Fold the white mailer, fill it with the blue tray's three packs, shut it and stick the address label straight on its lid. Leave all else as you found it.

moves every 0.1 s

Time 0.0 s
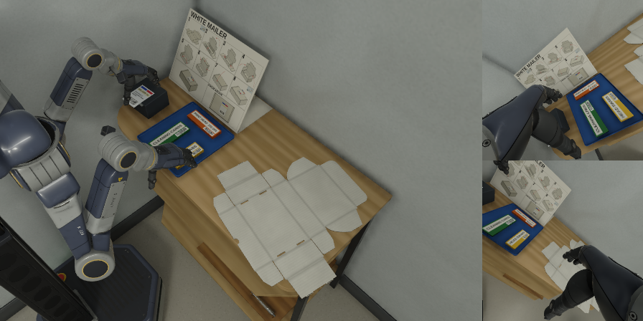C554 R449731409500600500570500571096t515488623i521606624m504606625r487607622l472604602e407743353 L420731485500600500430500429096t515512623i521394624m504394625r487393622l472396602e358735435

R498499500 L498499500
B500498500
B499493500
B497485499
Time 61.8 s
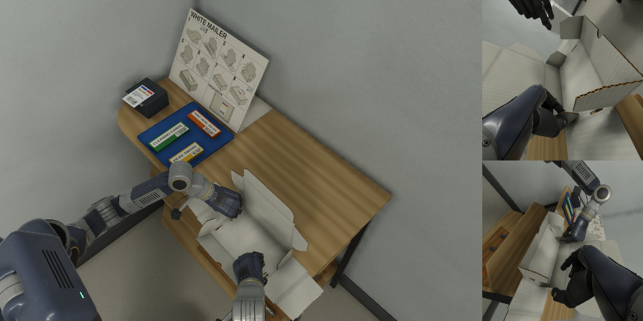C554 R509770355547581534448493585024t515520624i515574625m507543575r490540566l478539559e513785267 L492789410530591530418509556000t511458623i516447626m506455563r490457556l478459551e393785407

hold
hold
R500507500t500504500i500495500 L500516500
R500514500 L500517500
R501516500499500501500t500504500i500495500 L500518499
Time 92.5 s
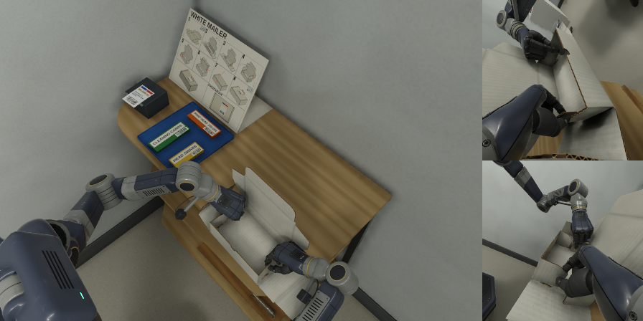C554 R519789367456589509440463571000t516542623i516554625m506545563r490543555l478542551e518778288 L493789410519591537419494558000t515458623i517446625m506454563r490457556l478458550e394770417

R500508499501502499500
R499507498505504496500
R499507497507505496500
R500507496507505498500t507525488i507469482
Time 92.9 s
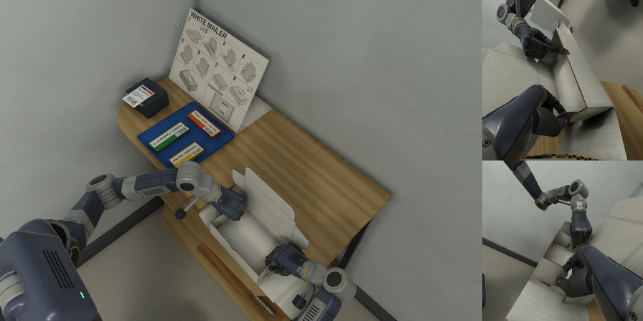C554 R519789366460590516441462571000t516542623i516554625m506545563r490543555l478542551e516782284 L493789410519591537419494558000t515458623i517446625m506454563r490457556l478458550e394770417

R501507496507505499500
R501507496507504501500
R501508497504502503500
R500508498500500504500
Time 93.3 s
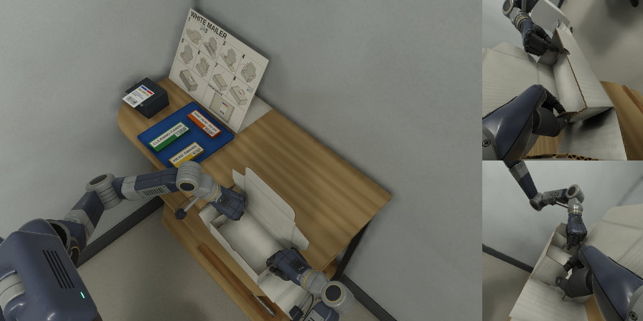C554 R520789365462588529446454570000t516543623i516555625m506545563r490543555l478542551e513786280 L493789410519591537419494558000t515458623i517446625m506454563r490457556l478458550e394770417

R500508499498498504500
R500508500497497505500
hold
Rt505524488i507468481
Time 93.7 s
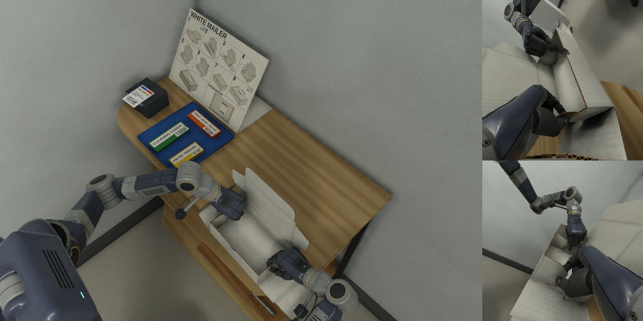C554 R520789365457587525447453570000t516543623i516555625m506545563r490543555l478542551e514784282 L493789410519591537419494558000t515458623i517446625m506454563r490457556l478458550e394770417

hold
hold
R499508500 L500506501t503485494i503516493
R499509500 L500504501t500499500i500501500
Re499501497 L499503501t500501500i500499500
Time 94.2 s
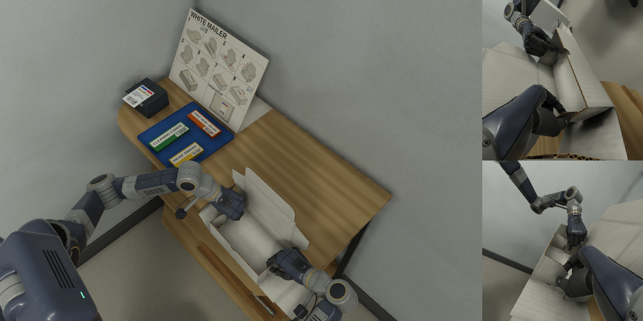C554 R520789365457587525447453570000t516543623i516555625m506545563r490543555l478542551e514785282 L493789410518591536419493558000t515459624i517445625m506455563r490457556l478458550e394770417

R499510500t503528485i506470483 L499501500t500502500i499497500
L499497500t500503499i499497499
L499492498t500509500i499492500m500500502r500501502l500501501
R499510500 L496485496t500516500i499486500m500502507r500504504l501502505
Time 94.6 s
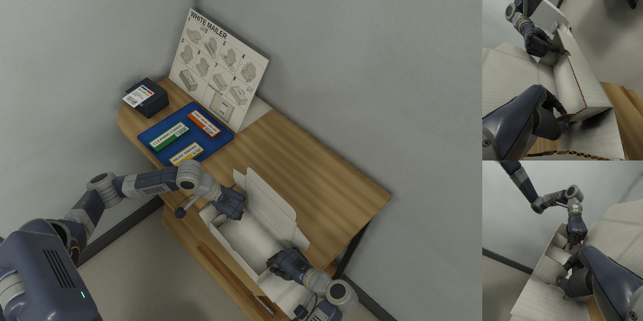C554 R521789365457587526446453570000t516544622i517555625m506545563r490543555l478542551e514784281 L492787409518592536419493558003t515465623i516439625m506455564r490458557l478459551e395769418

L493478493499500500500t500514501i499488501m500501504r500501505l500501504
L495474489496500501500m500501506r500501503l501502504
L498474485493499502500m500500505r500499505l500501504e510484505
L498474486490498500500l501501504e506488504
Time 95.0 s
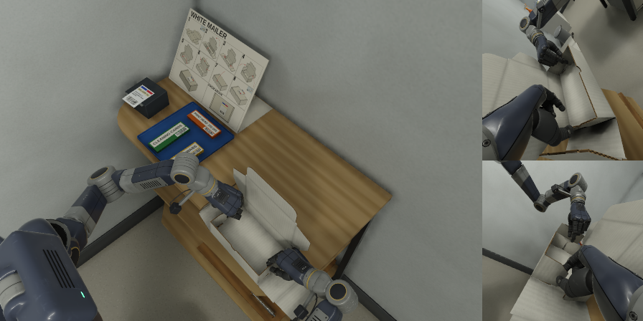C554 R521789365457587526446453570000t516544622i517555625m506545563r490543555l478542551e514784281 L490775404516594529418496557019t515477624i515429626m507456572r490459563l478461557e397764420

L496474490486497498500
L494476495484497497500m500500502r500500502
L492479498483497495500l500500501
L488485503483497493500r500501501
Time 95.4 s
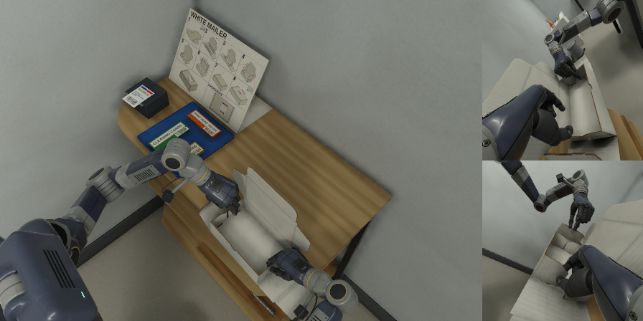C554 R521789365457586526446453570000t516544622i517555625m506545563r490543555l478542551e514784281 L487765401522597507416515552019t515477624i515429626m507456574r490459565l479461559e396764420

L485490507485498491500r500501501
L483495511486499489500
L481500514486499488500
L480502515486499487500
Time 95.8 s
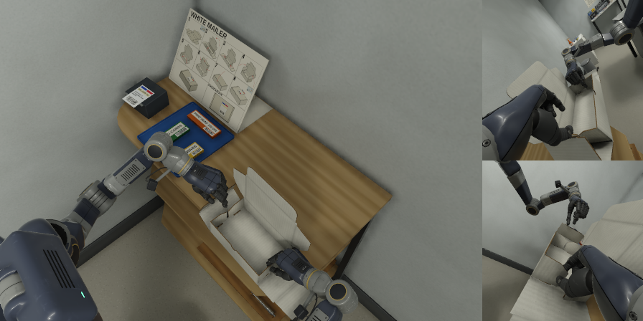C554 R521789365457587526446453570000t516544622i517555625m506545563r490543555l478542551e514784281 L481763405536593489419537546019t515477624i515429626m507456574r490460566l479461559e387776415

L481503514487500487500
L483507513488500487500e483528477
L485512512489499486500
L487517510491499485500
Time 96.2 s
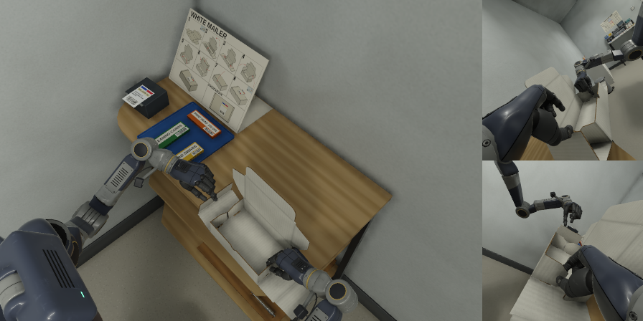C554 R521790365457587526446453570000t516544622i517555625m506545563r490543555l478542551e514784281 L474766410555579473429561536018t515476624i515429626m507456574r490460566l479461559e379789404

L489520508492499484500t500501500
L490522508492498484500
L491521508492498485500t500502501
R499510500 L494513504495499491500
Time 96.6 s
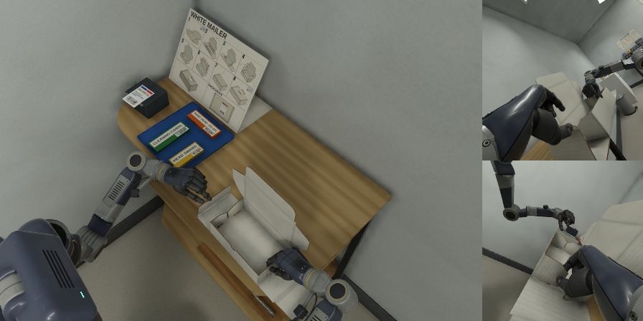C554 R521790365457587526446453570000t516544622i517556625m506545563r490543555l478542551e514784281 L469774414574558466448582524013t516471623i515429626m507456574r490460566l479461559e378801388

Lt499506501
L501503500t499510502
Lt499512502
L502504499t499514502
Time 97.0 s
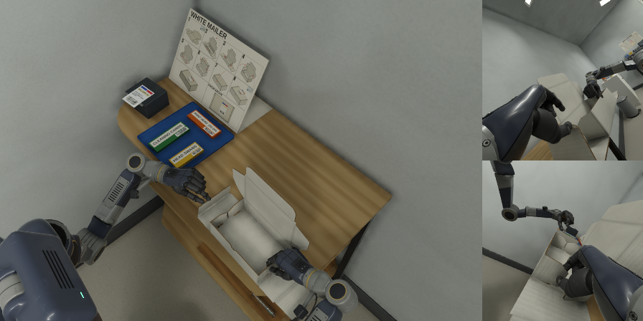C554 R521790365457587526446453570000t516544622i517556625m506545563r490543555l478542551e514784281 L469774414575557466449582524012t516470623i515429626m507456574r490460566l479461559e378802387

L506509496500501501500t498515502
L510515493t498517502
L512514491501502502500t497520502
L513510490501503502500t496524503
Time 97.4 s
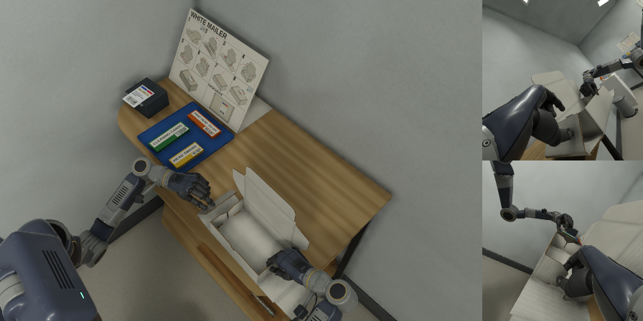C554 R521790365457587526446453570000t516544622i517556625m506545563r490543555l478542551e514784281 L473778411573558464448582525026t514483625i515429626m507456574r490460566l479461559e379803385

L513502488501504502500t499508500
L513501488502504503500t500502500
L512501488502504503500t500498500e502495508
L511502488502504504500t501496500
